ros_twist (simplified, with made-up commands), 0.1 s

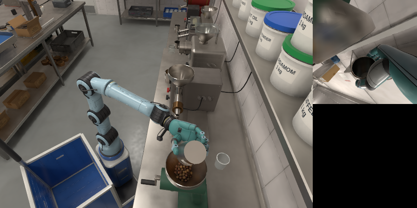R 355 -646 493, -62 -68 39, 69 -71 -15, 70, tips 19 11 148, 25 98 149, 4 100 149, -15 95 145, -33 94 130. Camera 59 -835 1084, 43 55 -71, 79 -61 0

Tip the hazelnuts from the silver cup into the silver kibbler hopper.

twist: {linear: {x: -0.007, y: -0.005, z: -0.090}, angular: {x: 0.00, y: 0.00, z: 0.00}}
gripper: {position: 0.056}
thumb: {thumb_x: 0.000, thumb_y: 0.000, thumb_z: 0.000}
index: {index_x: 0.000, index_y: 0.000, index_z: 0.000}
middle: {middle_x: 0.000, middle_y: 0.000, middle_z: 0.000}
ring: {ring_x: 0.000, ring_y: 0.000, ring_z: 0.000}
little: {little_x: 0.000, little_y: 0.000, little_z: 0.000}
